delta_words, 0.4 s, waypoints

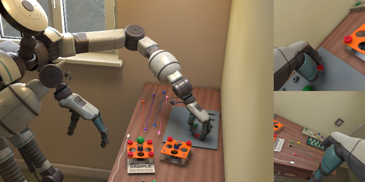R -170 741 1108, 0 100 0, 92 0 -40, 119, tips 21 -14 152, 30 130 154, 6 130 155. L 319 1030 1565, 0 100 0, -84 0 54, 16, tips 21 -36 153, 34 -74 155, 9 -72 154. Base. Camera 1059, 0 45 89, 100 -1 0

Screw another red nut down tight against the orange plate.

R right 0 L left 1 up 24 near 2 ccw 1 close 16t501491498i499506498m500503499
